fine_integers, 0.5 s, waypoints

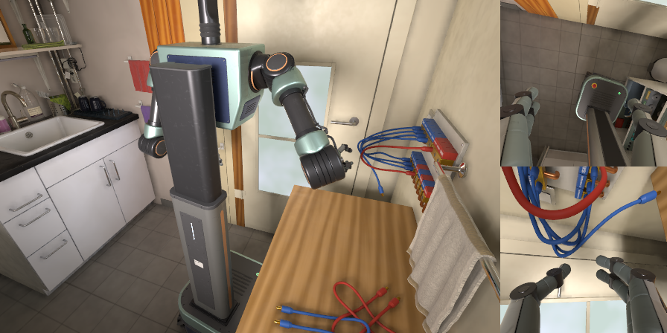R 373 -452 990, 89 -42 -19, -26 -12 -96, 37, tips 0 -28 146, 12 26 146, -12 26 147. L 272 255 838, 0 0 -100, 25 -97 0, 126, tips 0 75 145, 12 -74 147, -12 -74 147. Base. Camera -683 -547 1523, 75 42 -51, 48 -88 -2
37294,-45180,99041,-12943,16109,-15319,3656,0,-2764,14588,1152,2593,14640,-1151,2611,14654,27247,25467,83761,-31160,-3941,-51,12610,0,7514,14544,1151,-7408,14653,-1152,-7408,14653,0,0,0

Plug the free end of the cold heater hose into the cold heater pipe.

34779,-47140,95676,-19665,12331,-18652,3630,0,-2738,14582,1151,2661,14669,-1152,2627,14658,27256,25477,83757,-31150,-3940,-35,12610,0,7516,14544,1152,-7409,14653,-1152,-7409,14653,-1,-2,-1
